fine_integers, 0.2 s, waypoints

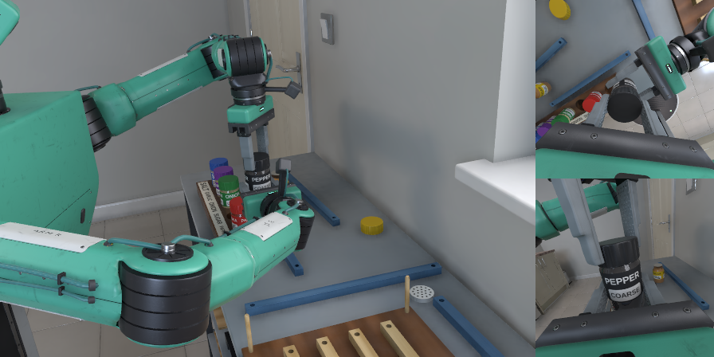R 467 224 200, -46 89 -1, 89 46 0, 52. L 474 213 264, 1 1 -100, -29 -96 -1, 52. Base. Camera 698 -781 639, -19 91 -38, 98 17 -9
46686,22446,19967,-8526,-14048,-8459,5220,47362,21342,26386,-30991,4658,-189,5243,0,0,0

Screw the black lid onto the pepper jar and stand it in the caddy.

46583,22424,20070,-8263,-14095,-8215,8420,47277,21286,26403,-30941,5151,-173,4243,-23,44,0
